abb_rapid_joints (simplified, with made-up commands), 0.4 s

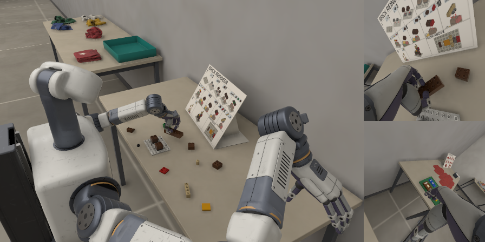R joints 134 65 -109 103 -106 111 -90, 498 -439 328, 0 0 -100, 42 -91 0, 96, tips 15 -12 123, 21 106 124, 4 106 125, -13 107 122, -28 104 102. L joints 27 55 -21 114 33 -90 53, 540 376 56, 0 1 -100, -90 -43 -1, 8, tips 18 -30 107, 18 -61 109, 7 -45 63, -10 -42 56, -22 -42 51. Torso joints 595. Base. Camera 25 -700 853, 39 75 -53, 88 -48 -2
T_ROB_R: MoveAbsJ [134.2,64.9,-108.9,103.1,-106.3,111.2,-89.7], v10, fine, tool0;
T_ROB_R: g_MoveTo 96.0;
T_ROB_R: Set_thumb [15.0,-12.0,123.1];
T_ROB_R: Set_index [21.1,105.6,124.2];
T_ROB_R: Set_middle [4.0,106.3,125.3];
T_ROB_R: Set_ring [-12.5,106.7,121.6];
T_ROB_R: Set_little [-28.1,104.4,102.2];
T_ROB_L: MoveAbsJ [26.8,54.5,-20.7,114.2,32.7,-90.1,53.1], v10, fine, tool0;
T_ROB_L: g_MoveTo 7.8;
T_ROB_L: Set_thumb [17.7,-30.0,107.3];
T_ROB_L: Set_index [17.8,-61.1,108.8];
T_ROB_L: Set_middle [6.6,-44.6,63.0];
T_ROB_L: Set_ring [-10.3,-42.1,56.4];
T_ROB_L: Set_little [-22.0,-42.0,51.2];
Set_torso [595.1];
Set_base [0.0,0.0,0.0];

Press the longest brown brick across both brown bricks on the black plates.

T_ROB_R: MoveAbsJ [134.2,65.0,-109.0,103.2,-106.4,111.2,-89.6], v10, fine, tool0;
T_ROB_L: MoveAbsJ [5.5,72.5,-5.3,124.1,52.7,-70.9,39.8], v300, fine, tool0;
T_ROB_L: g_MoveTo 0.0;
T_ROB_L: Set_thumb [17.7,-37.5,102.8];
T_ROB_L: Set_index [19.8,-50.6,103.3];
T_ROB_L: Set_middle [6.6,-44.6,63.1];
T_ROB_L: Set_ring [-10.3,-42.7,55.8];
T_ROB_L: Set_little [-21.5,-41.8,51.2];
